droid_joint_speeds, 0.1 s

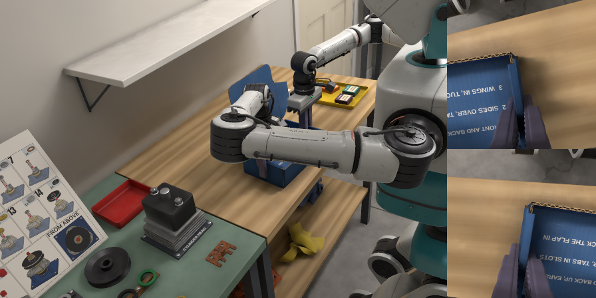R joints 90 36 -93 106 -91 86 -105, 435 -129 35, 0 0 -100, 9 100 1, 9. L joints 99 27 -105 98 -83 78 -116, 456 95 35, 0 0 -100, 10 100 0, 8. Torso joints 291. Base. Camera -83 848 761, 56 -61 -56, -79 -59 -15

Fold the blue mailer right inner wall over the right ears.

[0.00, 0.02, 0.00, 0.01, 0.01, 0.00, -0.02, 0.78, -0.01, 0.01, 0.00, -0.01, 0.00, 0.00, -0.02, 0.78, 0.002, 0.000, 0.000, 0.00]
